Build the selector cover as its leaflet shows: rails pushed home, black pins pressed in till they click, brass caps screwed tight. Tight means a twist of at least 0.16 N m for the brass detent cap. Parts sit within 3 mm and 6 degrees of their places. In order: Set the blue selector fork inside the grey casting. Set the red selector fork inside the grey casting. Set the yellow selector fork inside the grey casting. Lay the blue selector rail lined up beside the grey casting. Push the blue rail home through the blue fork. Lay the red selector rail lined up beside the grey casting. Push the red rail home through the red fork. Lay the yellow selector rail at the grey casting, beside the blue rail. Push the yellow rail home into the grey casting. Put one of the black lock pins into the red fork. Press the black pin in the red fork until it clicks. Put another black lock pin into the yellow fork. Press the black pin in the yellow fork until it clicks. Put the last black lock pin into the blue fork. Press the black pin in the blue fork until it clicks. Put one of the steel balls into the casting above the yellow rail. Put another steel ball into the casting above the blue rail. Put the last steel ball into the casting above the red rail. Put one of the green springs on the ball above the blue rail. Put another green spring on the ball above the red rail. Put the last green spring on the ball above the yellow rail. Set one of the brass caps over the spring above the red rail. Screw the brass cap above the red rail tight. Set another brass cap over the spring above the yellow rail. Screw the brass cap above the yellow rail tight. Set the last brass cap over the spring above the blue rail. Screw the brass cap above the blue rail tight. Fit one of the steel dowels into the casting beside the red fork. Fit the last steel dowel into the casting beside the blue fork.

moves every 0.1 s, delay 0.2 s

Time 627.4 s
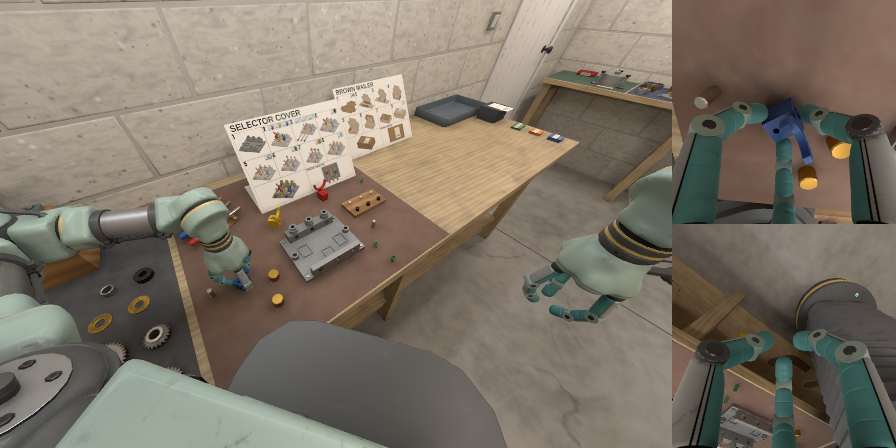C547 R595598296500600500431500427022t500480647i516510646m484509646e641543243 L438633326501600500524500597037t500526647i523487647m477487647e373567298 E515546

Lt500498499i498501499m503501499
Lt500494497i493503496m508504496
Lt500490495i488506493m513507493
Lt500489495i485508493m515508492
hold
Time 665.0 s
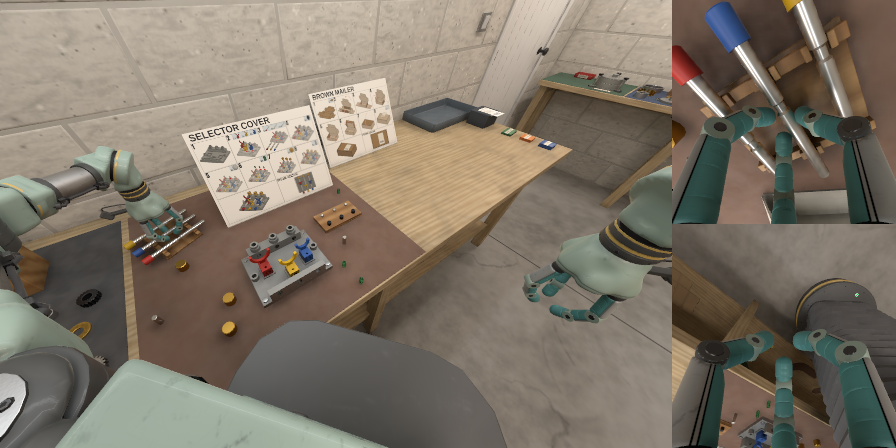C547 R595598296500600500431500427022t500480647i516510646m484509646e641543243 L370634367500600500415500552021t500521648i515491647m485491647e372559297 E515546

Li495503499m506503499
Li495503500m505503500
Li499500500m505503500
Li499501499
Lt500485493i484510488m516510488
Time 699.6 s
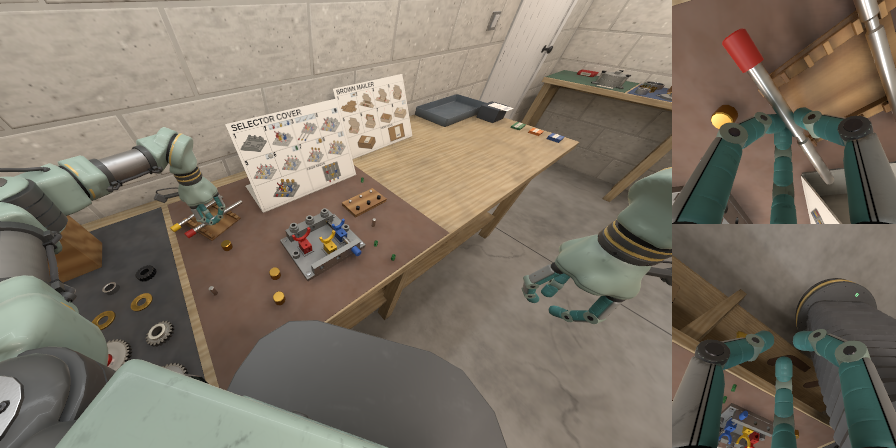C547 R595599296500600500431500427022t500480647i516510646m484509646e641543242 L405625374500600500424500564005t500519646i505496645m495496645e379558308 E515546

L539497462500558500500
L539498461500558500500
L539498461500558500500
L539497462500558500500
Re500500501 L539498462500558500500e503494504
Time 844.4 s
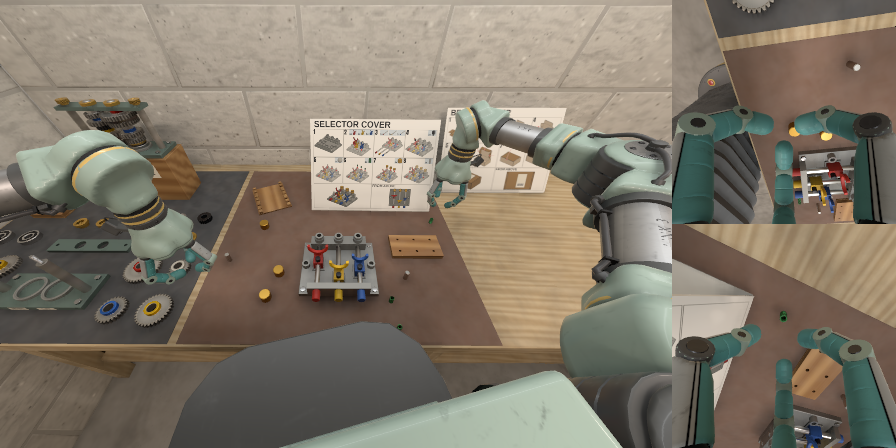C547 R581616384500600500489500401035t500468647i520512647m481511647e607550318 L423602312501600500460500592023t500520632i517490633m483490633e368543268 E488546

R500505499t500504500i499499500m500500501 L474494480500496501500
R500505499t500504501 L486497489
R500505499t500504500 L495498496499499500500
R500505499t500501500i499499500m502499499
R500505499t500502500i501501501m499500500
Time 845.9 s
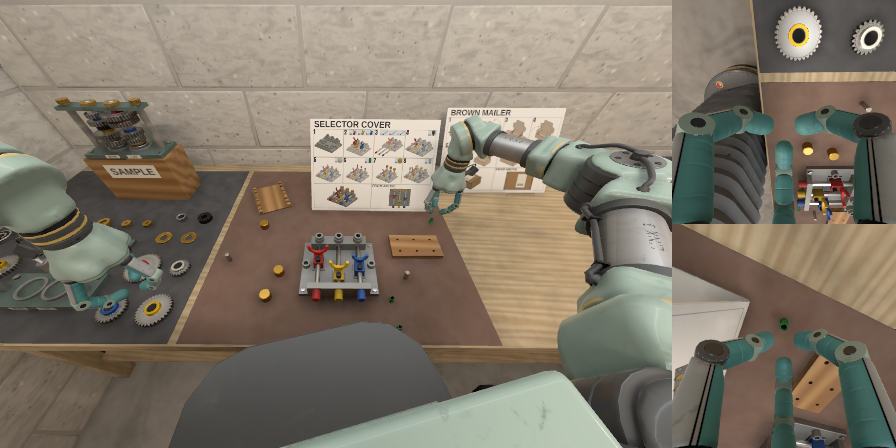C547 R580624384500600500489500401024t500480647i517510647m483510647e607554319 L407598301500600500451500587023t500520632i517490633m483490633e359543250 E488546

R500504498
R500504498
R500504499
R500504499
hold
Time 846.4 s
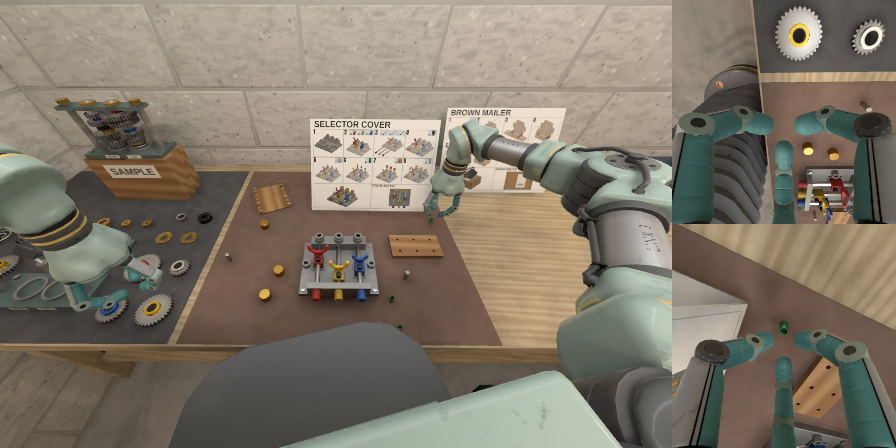C547 R580626384500600500489500401024t500480647i517510647m483510647e607556319 L407599301500600500451500587023t500520632i517490633m483490633e359543249 E488546

hold
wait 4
L501499500
hold
hold
hold
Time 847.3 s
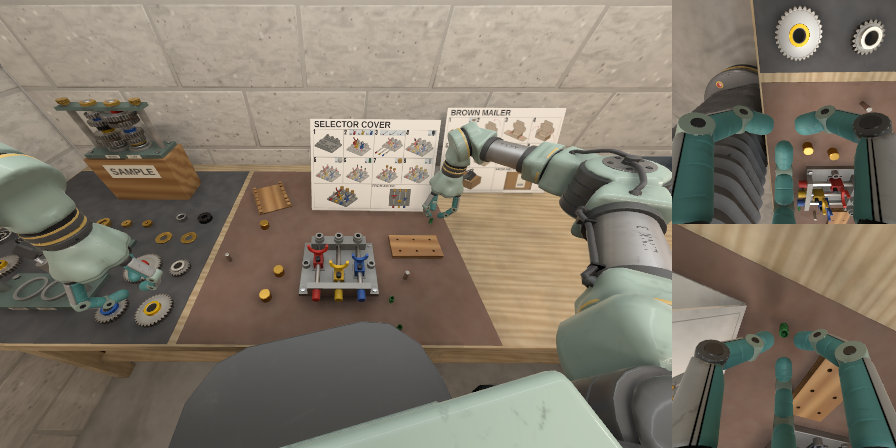C547 R580628384500600500489500401024t500480647i517510647m483510647e607556319 L407599301500600500451500587023t500520632i517490633m483490633e359543249 E488546

hold
R501508499
R501517499
R501522499
R500520499
R500513499
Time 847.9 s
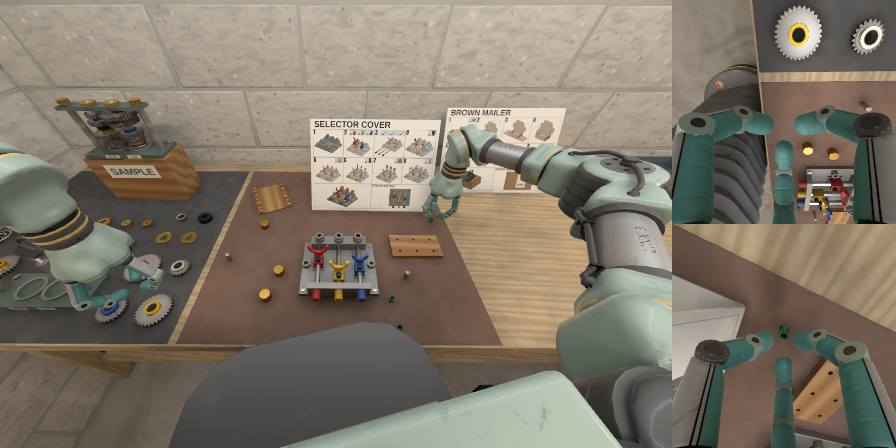C547 R581630384500600500489500401024t500480647i517510647m483510647e607558319 L408599301500600500451500587023t500520632i517490633m483490633e360543250 E488546

hold
hold
Rt500504500i496497500m504498500
Rt500505500i495497500m505498500
Rt500505500i495497500m505498500
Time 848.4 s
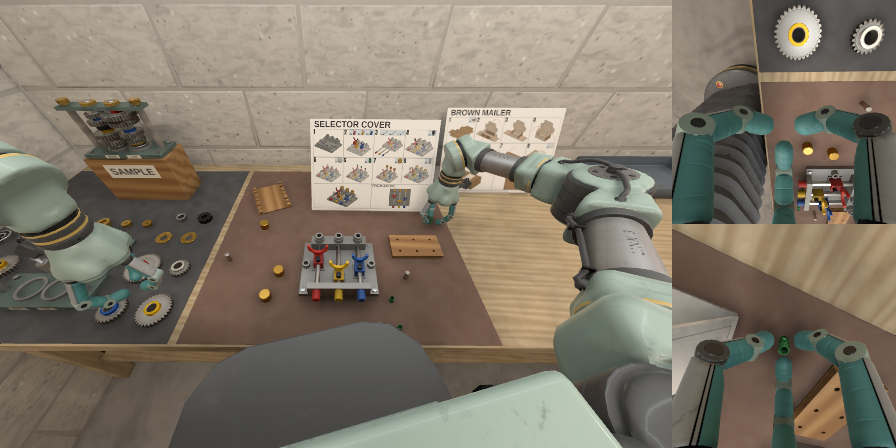C547 R581636384500600500489500401024t500480647i517510647m483510647e606561319 L408599301500600500451500587023t500520632i517490633m483490633e360543250 E488546

Rt500505500i495497500m505497500
Rt500505500i495497500m505497500
Rt500505500i495497500m505497500
Rt500502499i497498498m503498498
Rt500504497i493496495m506496496
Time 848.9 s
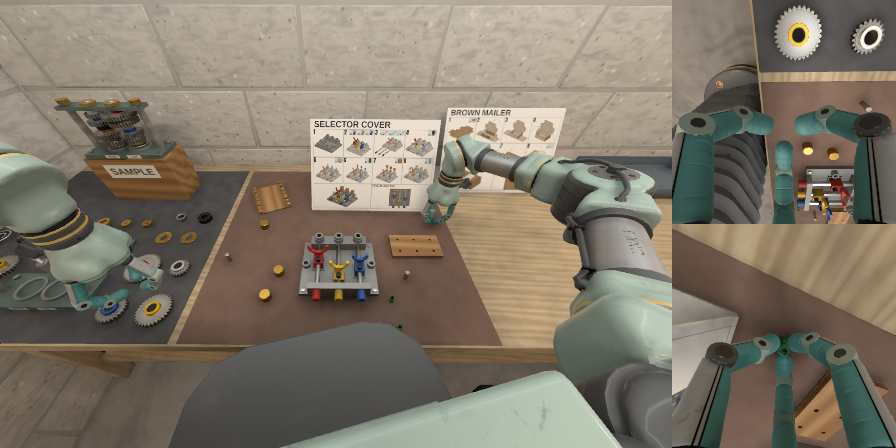C547 R581636384500600500489500401010t500487647i511506648m489507647e606561319 L408599301500600500451500587023t500520632i517490633m483490633e360543250 E488546

Rt500507496i490494493m509495494
Ri491495495
hold
hold
Rt500506497
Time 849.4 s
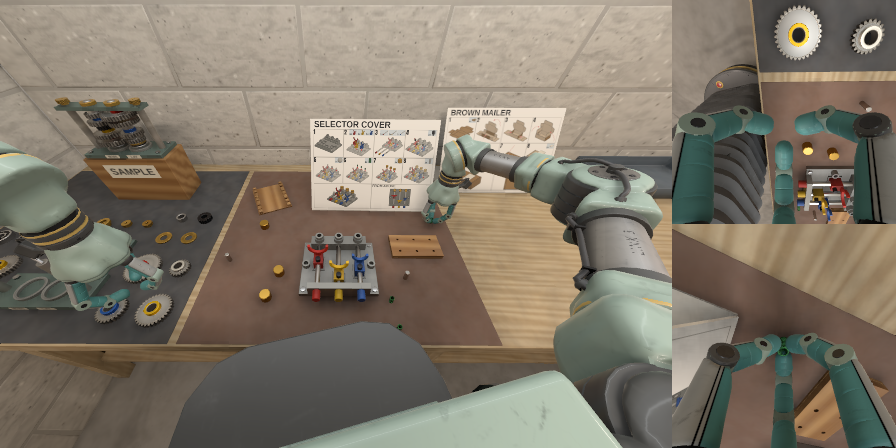C547 R581636384500600500489500401007t500488646i510505647m490506647e606561319 L408599301500600500451500587023t500520632i517490633m483490633e360543250 E488546

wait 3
R499486499
R496474498
R478467496
R456470492500500499500
R435477490
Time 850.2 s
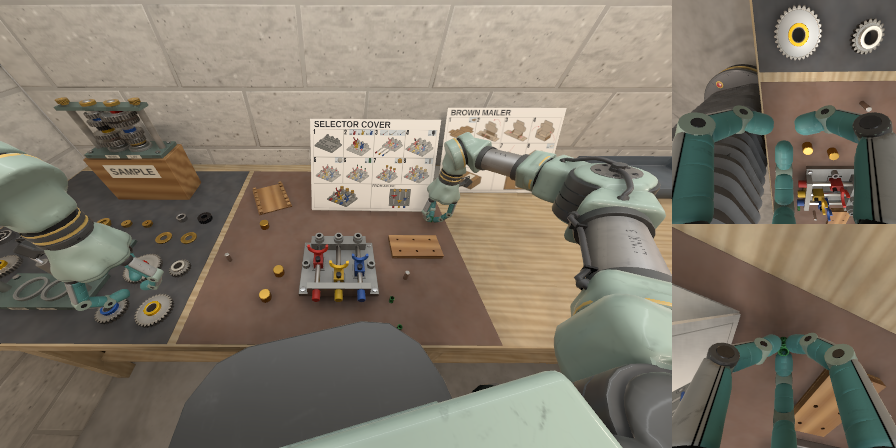C547 R580633384500600500489500401007t500488646i510505647m490506647e606559319 L408599301500600500451500587023t500520632i517490633m483490633e359543250 E488546

R423482489
R418485488500500500500
R416486488
R417487487
R417487487
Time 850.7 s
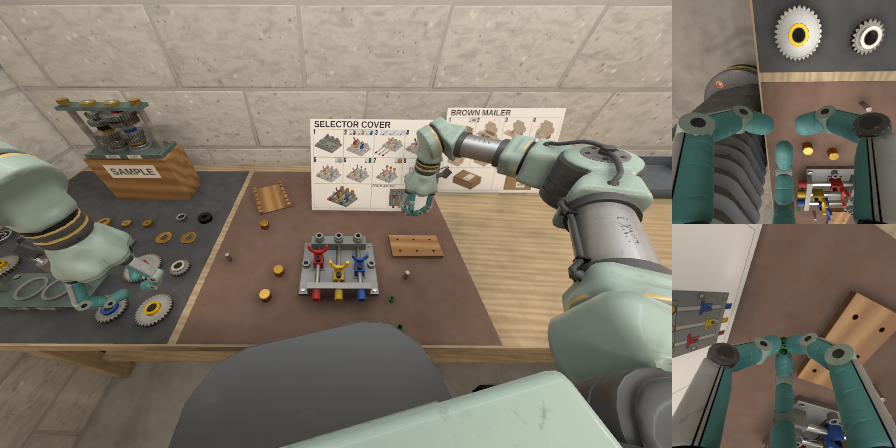C547 R557624381501600500489500401007t500488646i510505647m490506647e599554325 L408599301500600500451500587023t500520632i517490633m483490633e360543250 E488546

R417487487
R417487488
R417487488
R417487488
R417487487
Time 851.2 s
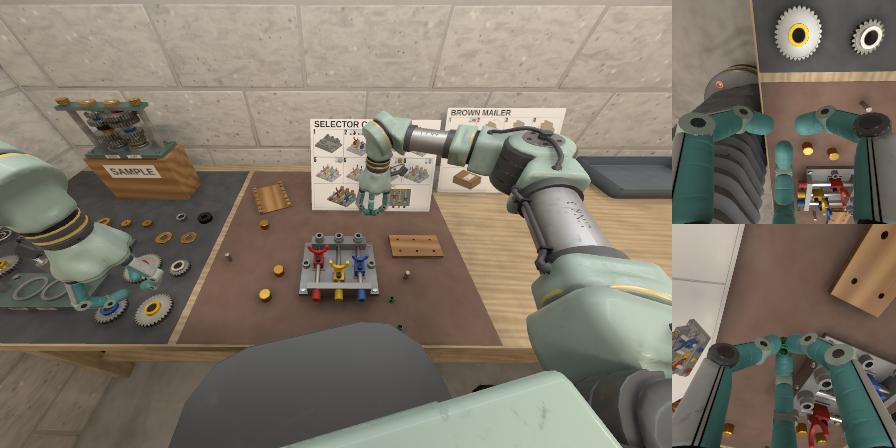C547 R527619377501600500489500401007t500488646i510505647m490506647e579553333 L408599301500600500451500587023t500520632i517490633m483490633e360543250 E488546

R417487488
R418487488
R419487488
R421487488
R426489488
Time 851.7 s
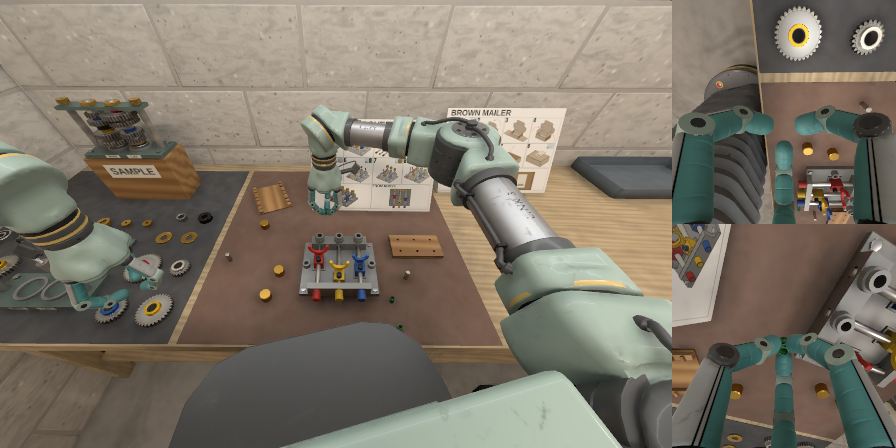C547 R490614372501600500489500401007t500488646i510505647m490506647e551550337 L408599301500600500451500587023t500520632i517490633m483490633e360543250 E488546

R443497490
R463506493
R483509496
hold
R500502499
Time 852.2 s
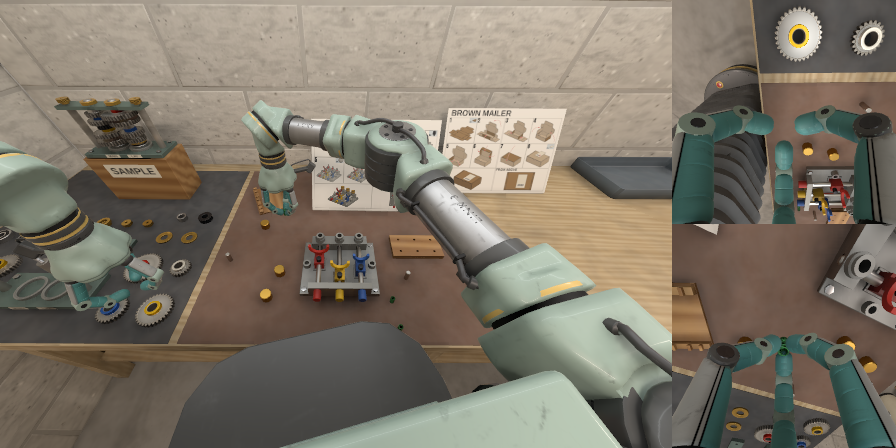C547 R464611368501600500489500401007t500488646i510505647m490506647e523550332 L408599301500600500451500587023t500520632i517490633m483490633e361543250 E488546

R501499499
hold
hold
hold
hold
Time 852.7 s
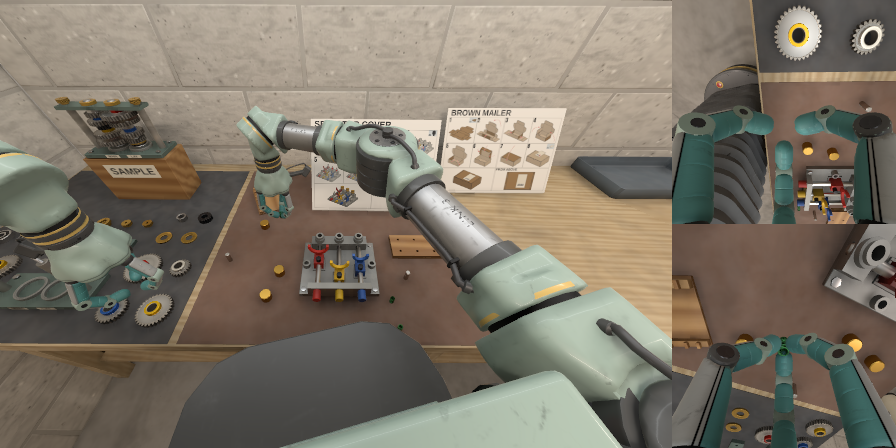C547 R460614368500600500489500401007t500488646i510505647m490506647e521551331 L408599301500600500451500587023t500520632i517490633m483490633e360543250 E488546

R503498499
hold
hold
R502499498
hold
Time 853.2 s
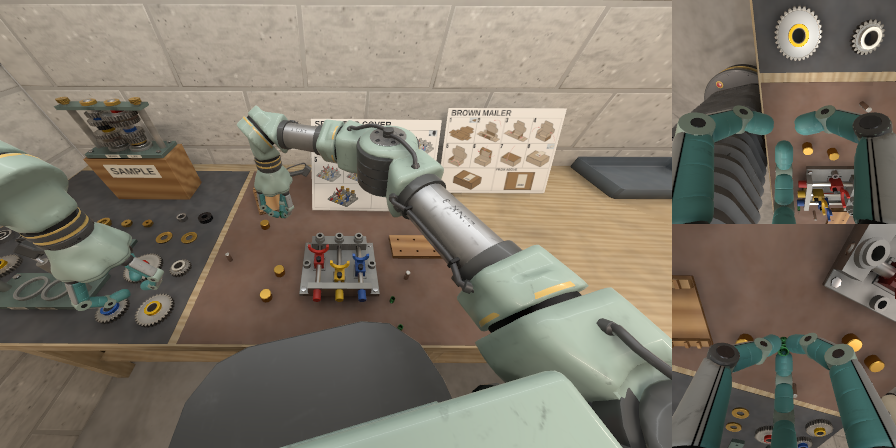C547 R461613368500600500489500401007t500488646i510505647m490506647e521551332 L408599301500600500451500587023t500520632i517490633m483490633e360543250 E488546

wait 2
B499501496
B496502485
B492505469
B488507453
R503497498 B485510440
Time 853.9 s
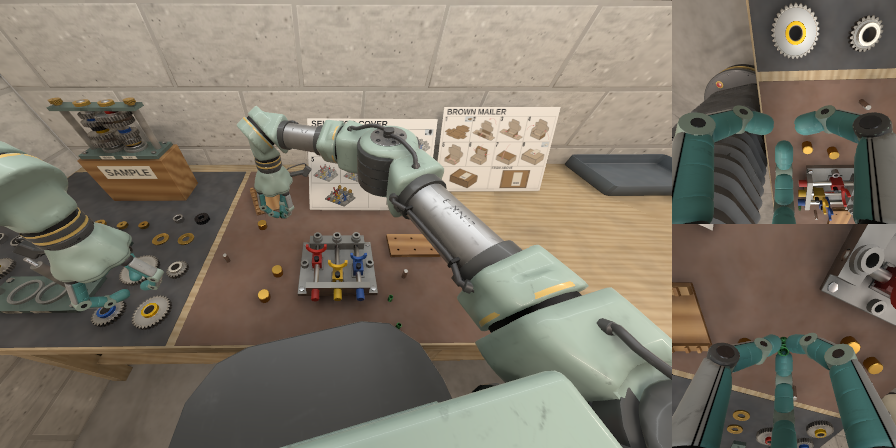C547 R461614368500600500489500401007t500488646i510505647m490506647e521551332 L408599301500600500451500587023t500520632i517490633m483490633e360543248 E488546

B482511431
B481512427
B481512426
B483512430
B485510438
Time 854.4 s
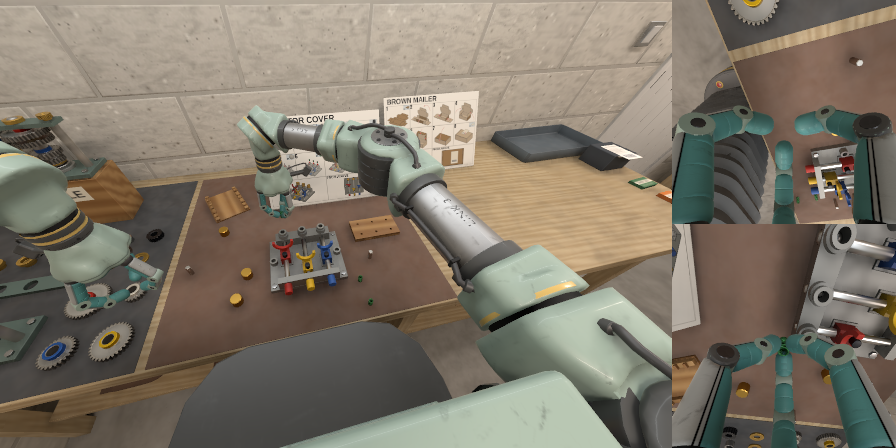C547 R461613368500600500489500401007t500488646i510505647m490506647e519551333 L408598301500600500451500587023t500520632i517490633m483490633e360543247 E488546

B488508450
B491505465
B495503482
hold
hold
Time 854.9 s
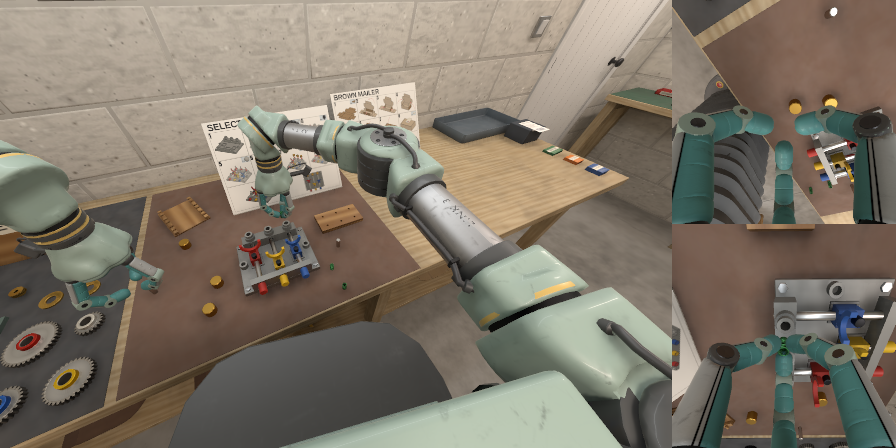C547 R461614368500600500489500401007t500488646i510505647m490506647e521551332 L408599302500600500451500587023t500520632i517490633m483490633e360543250 E488546

R501506499500499500500 B500500500
R502511499500498501500
R502511498
R502506498
hold
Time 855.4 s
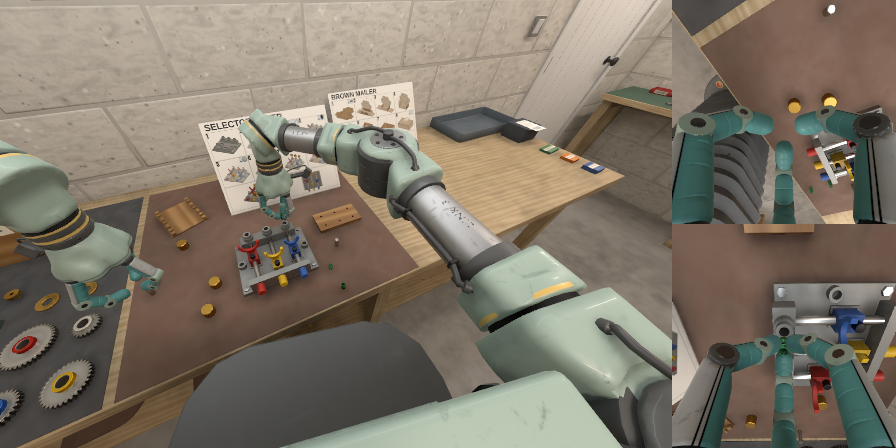C547 R461616368500600500490500400007t500488646i510505647m490506647e522552332 L408599301500600500451500587023t500520632i517490633m483490633e360543250 E488546

hold
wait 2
R502500499
R503502499
R503505500
R503506499
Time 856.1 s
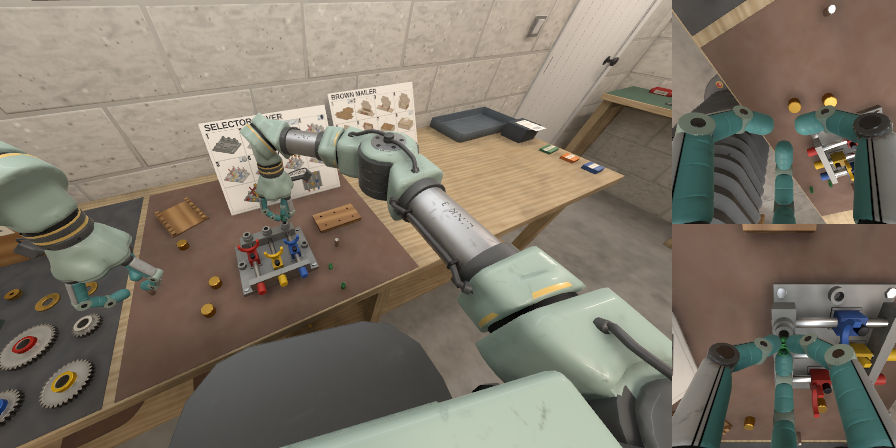C547 R461617368499600500491500400007t500488646i510505647m490506647e522553332 L408599301500600500451500587023t500520632i517490633m483490633e360543250 E488546

R502505499
R501504499
R502504499
R502504498
R502503498
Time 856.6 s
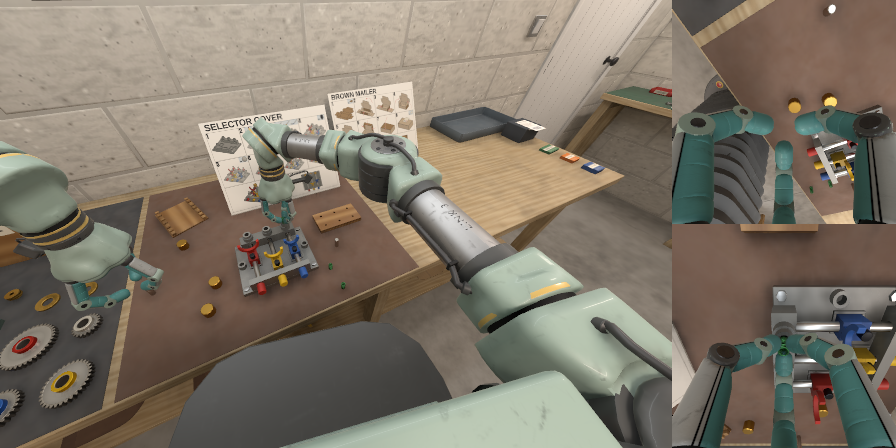C547 R461620368499600500491500400007t500488646i510505647m490506647e522555332 L408599301500600500451500587023t500520632i517490633m483490633e360543250 E488546

hold
R501500499
hold
hold
hold
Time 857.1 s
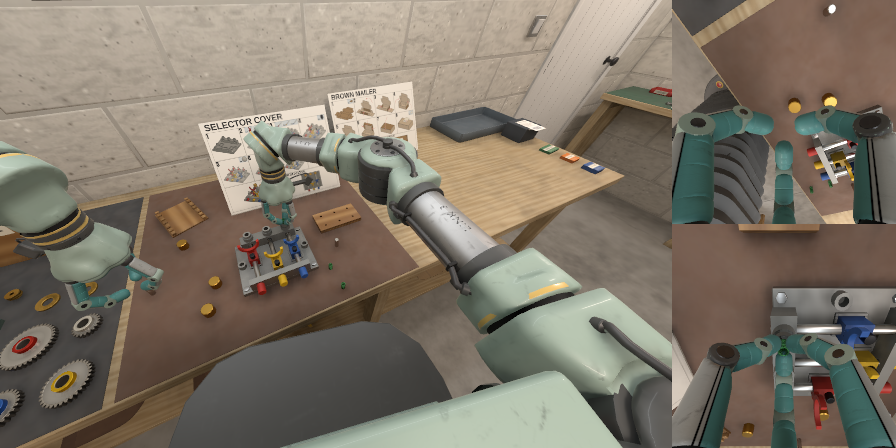C547 R461621368499600500491500400007t500488646i510505647m490506647e522556332 L408599301500600500451500587023t500520632i517490633m483490633e360543250 E488546

Li501499500
Lt500508506i507496506m494496506
Lt500526515i523487515m477487515
Rt500507497i493495496m508495496 Lt500545515i538478515m461478515
Lt500550507i544474507m455474507
Lt500536499i533481499m467481499
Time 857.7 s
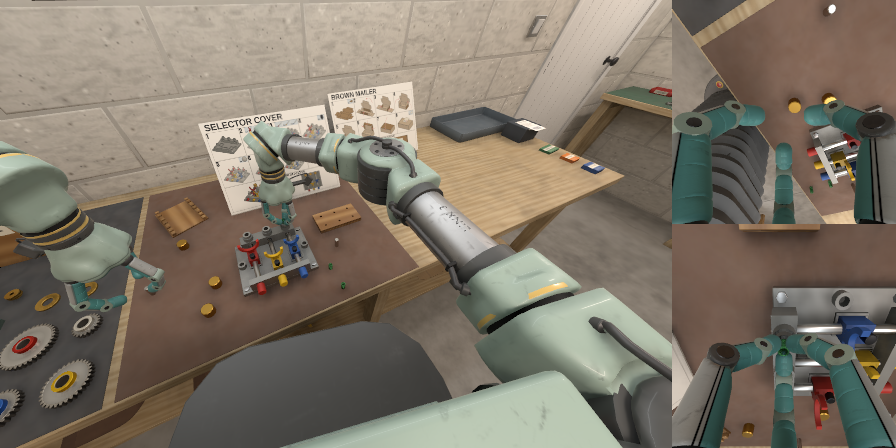C547 R461621368499600500491500400007t500488646i510505647m490506647e522556332 L408599301500600500451500587042t500530640i525486640m475486640e360543250 E488546

hold
hold
hold
Lt500501500
hold
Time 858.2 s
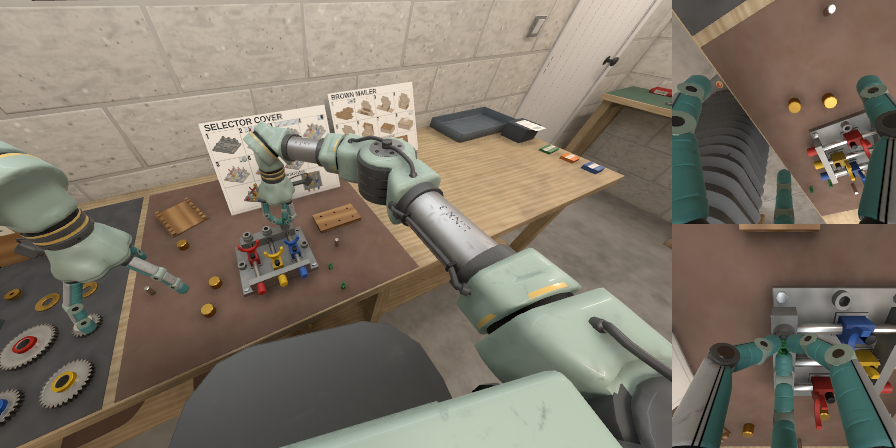C547 R461621368499600500491500400007t500488646i510505647m490506647e522556332 L408599301500600500451500587142t500581646i570459647m430459647e360543250 E488546

Rt500505498i494496497m506496497
Rt500502499i498499499m502499499
Rt500499500i501500500m499500500
Rt500498500i502501500m498501500
Rt500497500i503502500m497502500
Rt500496500i504502500m497502500
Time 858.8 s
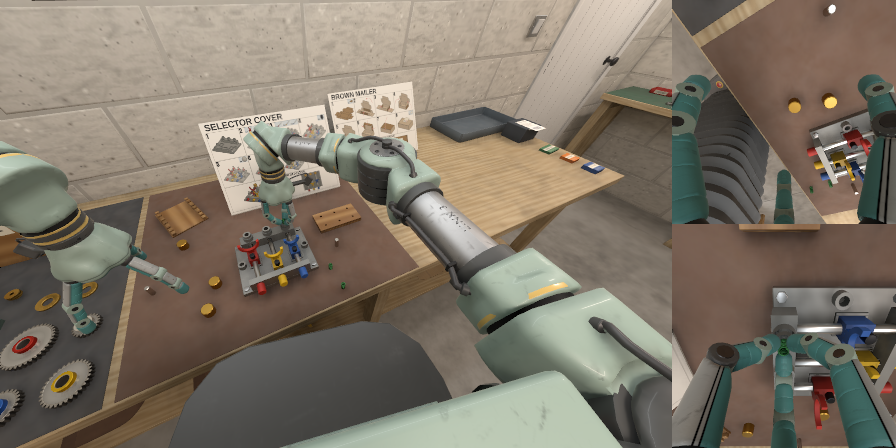C547 R461621368499600500491500400010t500487647i511506647m488506647e522556332 L408599301500600500451500587142t500582646i571459646m429459647e360543250 E488546

Ri504502500m497502500
hold
Ri501501500
hold
R502497498t500497500i502502500m498501500 Lt500495500i496502500m504502500
R502486498 Lt500487500i489506500m511506500
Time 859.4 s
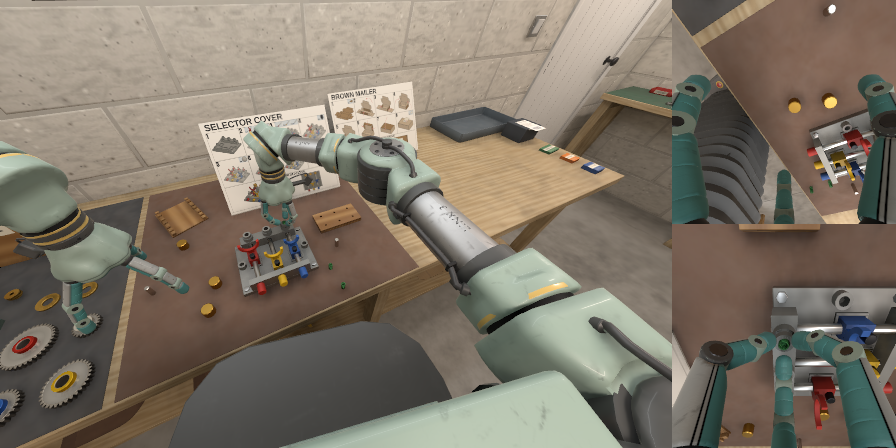C547 R461621368499600500491500400019t500483647i515508647m485509647e522556332 L408599301500600500451500587142t500582646i571459646m429459647e360543250 E488546

R505474498t500498500 L503499500t500488500i490506500
R520466493500501500500 L512500504t500490500i490506500m510505500
R538466487500503500500 L525502509t500494500i490506500m510506500
R559473479500504500500 L544505517t500495500i490506500m510506500
R574481475500504500500 L559507523t500495500i490506500m510506500
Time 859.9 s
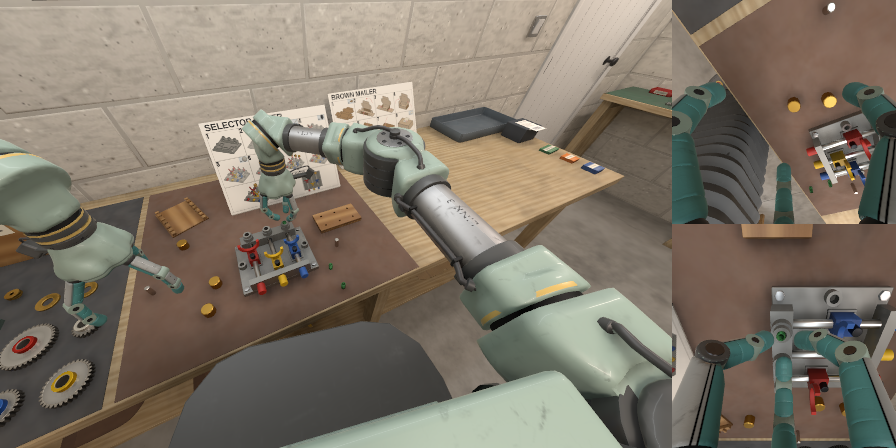C547 R464614368500600500491500400024t500480647i517510647m483510647e524552333 L410599302500600500451500587118t500567647i558467647m442466647e361543251 E488546

R581487473500504500500 L570509528t500494500i490506500m510506500
R583489472499504500500 L574509530t500492500i490506500m510506500
R582490471499504500500 L576510531t500491500i490506500m510506500
R582489470499504500500 L576510531t500491500i490506500m510506500
R582489470499504499500 L577511530t500491500i490506500m510506500
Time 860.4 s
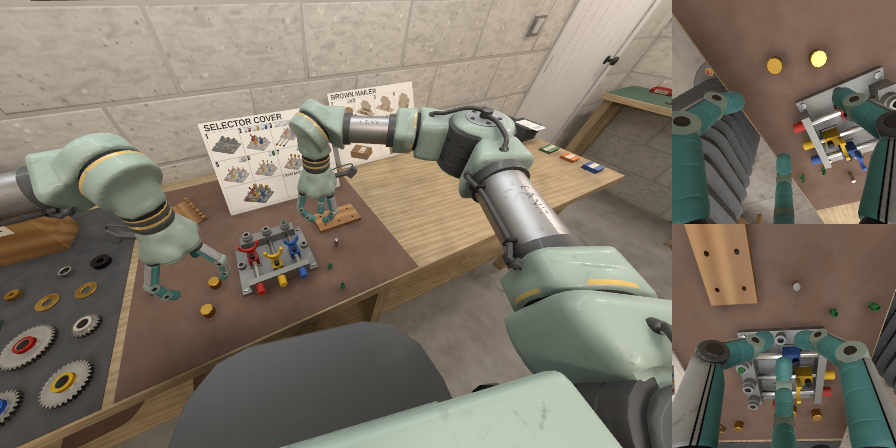C547 R492607358499600501485500401024t500480647i517510647m483510647e556546336 L433602312500600499451500587087t500557647i542476647m458476647e371544273 E488546

R583489471499504499500 L577510530t500492500i489506500m511506500
R582490471499504499500 L577510530t500489500i489506500m511506500
R582490472500504500500 L577510531t500488500i489506500m511506500
R581490471500504500500 L576510531501500500500t500488500i489506500m511506500
R581490471500503499500 L575510530t500487500i495503500m505503500
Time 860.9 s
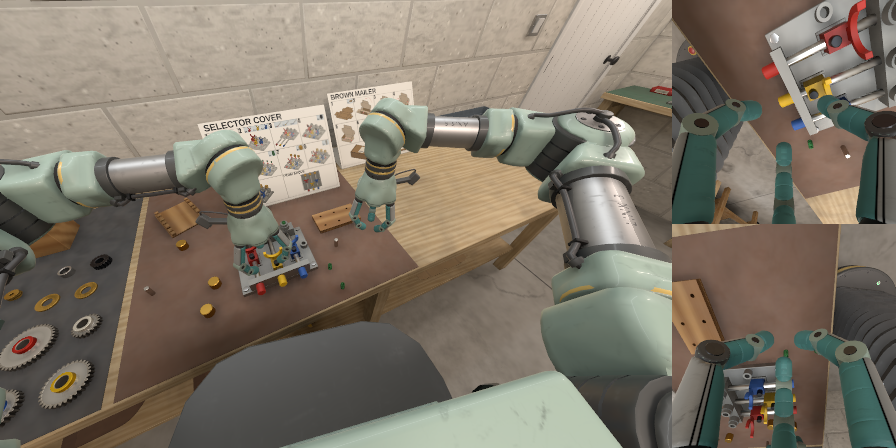C547 R525603347499600500479500402024t500480647i517510647m483510647e590544328 L464607325500600499451501587054t500542647i527484647m473484647e395547298 E488546

R578490472499503499500 L571510528t500487500i495503500m505503500
R573490473499503499500 L563511525t500488500
R559492478499503499500 L543514517t500498499i493504498m507504498
R544493483500502499500 L523517509t500497500i499501500m501501500
R525495489 L507515503t500497500
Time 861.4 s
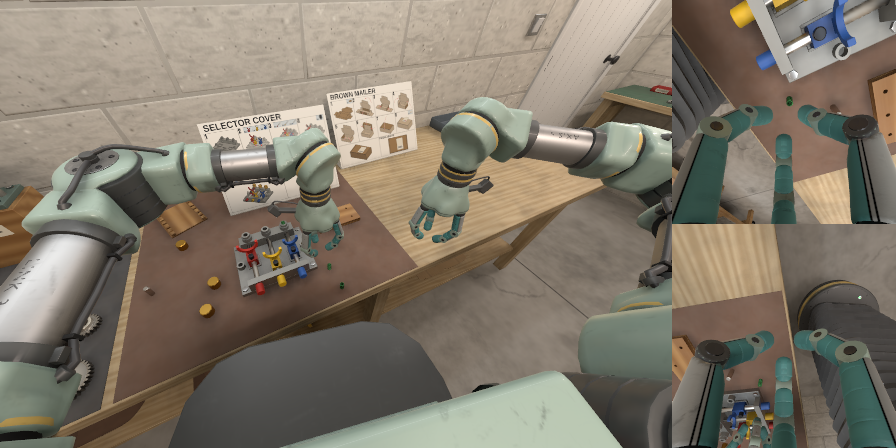C547 R556600336499600500475500403024t500480647i517510647m483510647e618544308 L492612337499600499451500587027t500523647i518490647m482490647e424550311 E488546

L500512500m498499500
L499508499i501499500
R500499499500501500500 L499506499
L500505499
L500505499
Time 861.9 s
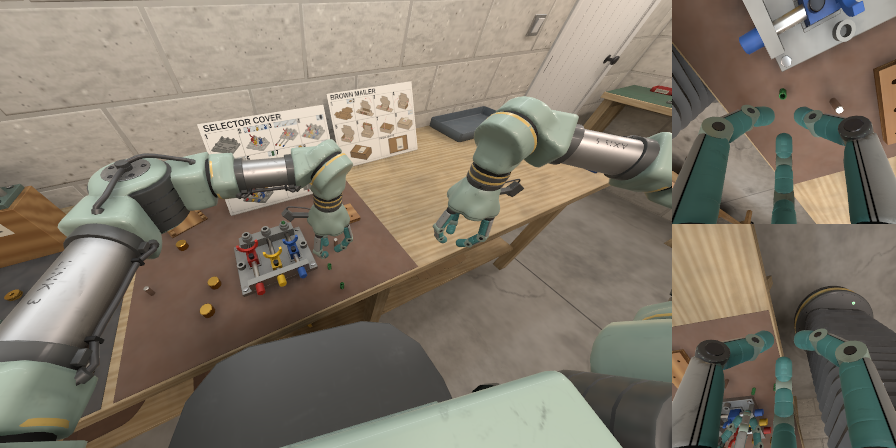C547 R565599333500600500473500404024t500480647i517510647m483510647e626545298 L496617339500600500451500587023t500520647i517490647m483490646e430554313 E488546

R499499498500500500500 L499506498
L499506498
L498506499
R499498499 L499506499
L499506499
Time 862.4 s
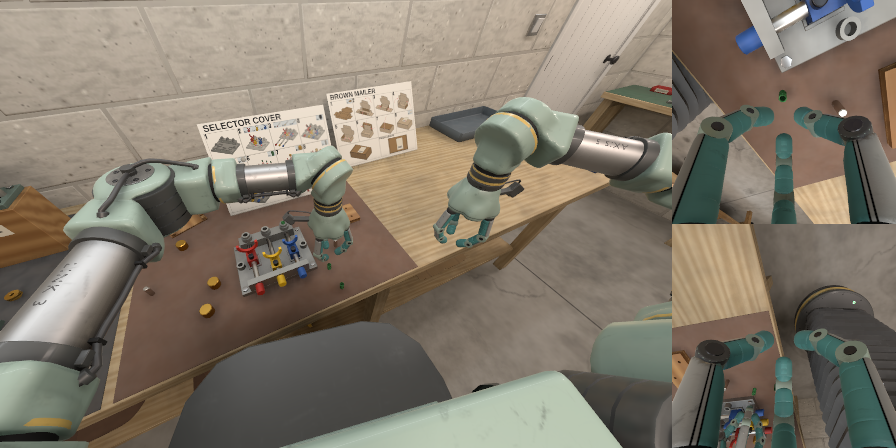C547 R565599333500600500473500404024t500480647i517510647m483510647e626545298 L496620339500600500451500587024t500520647i517490647m483490646e430556313 E488546

L500506498
L499506498
L499506499
L499506499
L499505499
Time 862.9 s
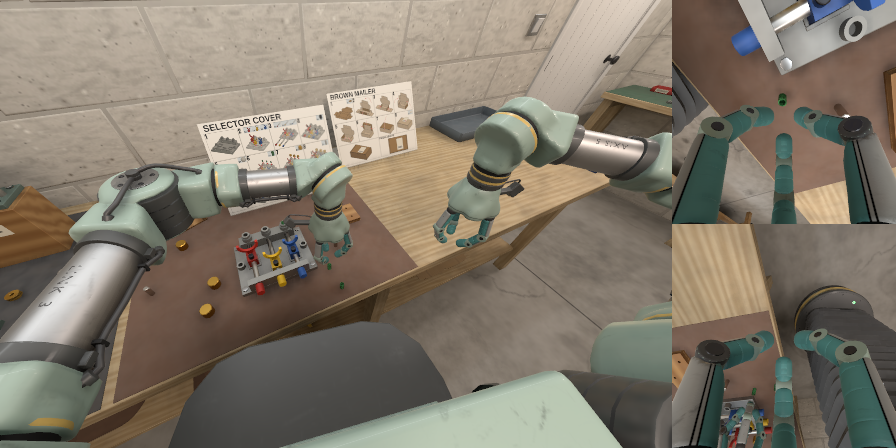C547 R565599333500600500473500404024t500480647i517510647m483510647e626545298 L496623339500600500451500587024t500520647i517490647m483490646e430558313 E488546

L500505498
L500505498
L500506499
L499506499
hold
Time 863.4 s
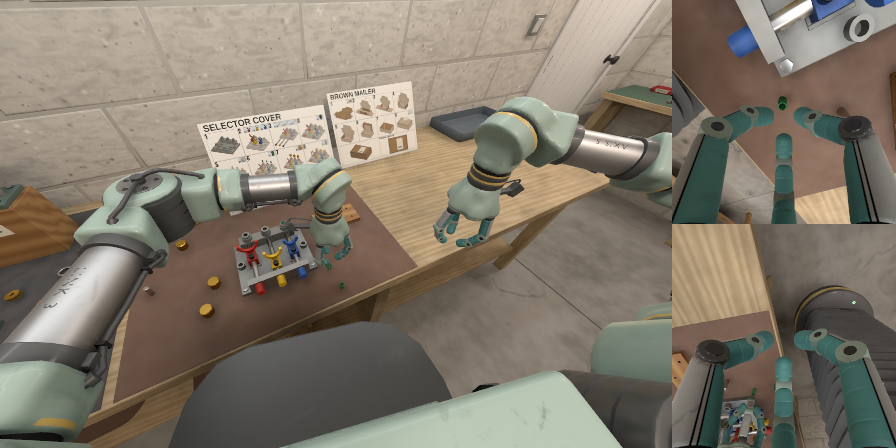C547 R565599333500600500473500404024t500480647i517510647m483510647e626545298 L496626339500600500451500587024t500520647i517490647m483490646e431560313 E488546

hold
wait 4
R498499498
R497499498
hold
R498498499
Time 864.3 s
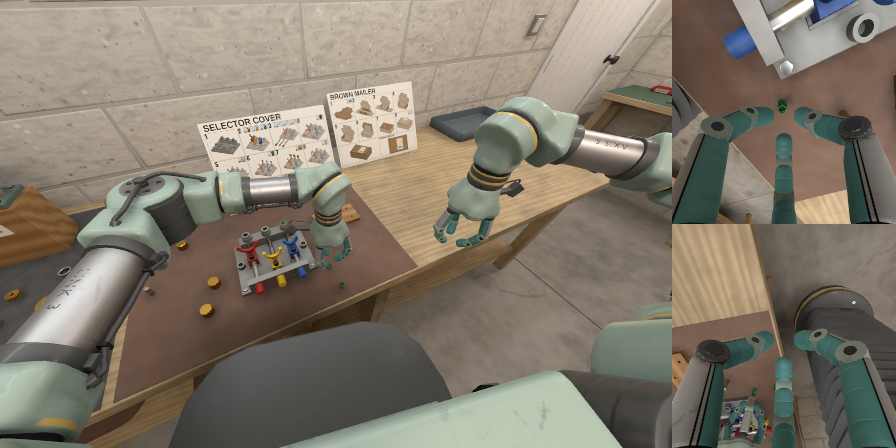C547 R565599333500600500473500404024t500480647i517510647m483510647e626545298 L496627339500600500451500587024t500520647i517490647m483490646e431561313 E488546

hold
hold
L499508498
L499517497
L499523497
L499520498
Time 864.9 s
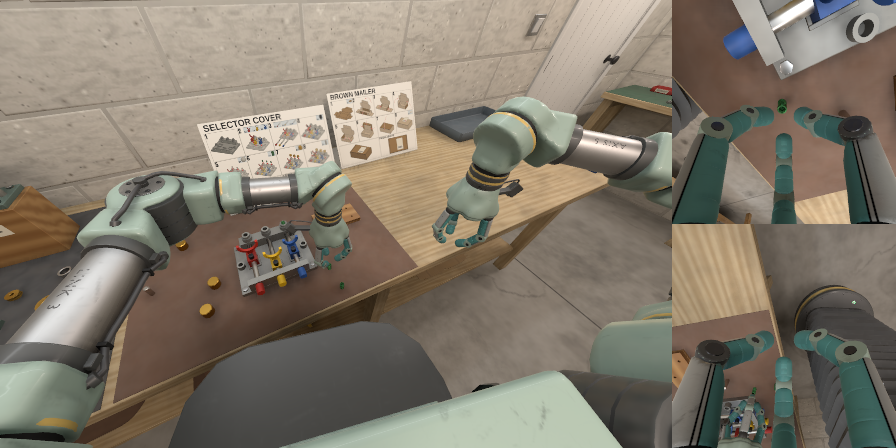C547 R565599333500600500473500404024t500480647i517510647m483510647e626545298 L496628339500600500451500587024t500520647i517490647m483490646e431561313 E488546

L499513498
hold
hold
Lt500496500i496502500m503502500
Lt500495500i496503500m504502500
